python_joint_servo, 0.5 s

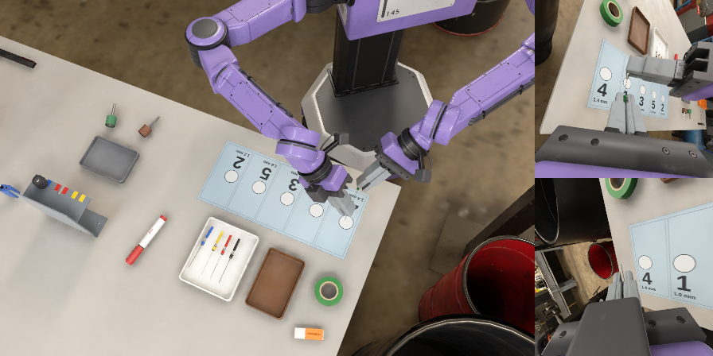R joints 102 73 85 102 -58 -69 85, 584 -300 88, 47 40 -79, -48 -64 -60, 7. L joints 101 -1 81 70 99 42 31, 538 -247 90, 20 -74 -65, -48 -65 59, 5. Torso joints 585. Camera 914 -465 1152, -38 1 -92, 21 98 -7
right.servo_j([1.782, 1.275, 1.477, 1.772, -1.013, -1.198, 1.479])
right.gripper.move(0.007)
left.servo_j([1.756, -0.023, 1.414, 1.220, 1.730, 0.725, 0.545])
left.gripper.move(0.005)
torso.move(0.585)

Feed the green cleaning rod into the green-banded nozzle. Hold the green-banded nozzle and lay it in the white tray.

left.servo_j([1.736, -0.077, 1.427, 1.122, 1.746, 0.747, 0.489])
left.gripper.move(0.007)
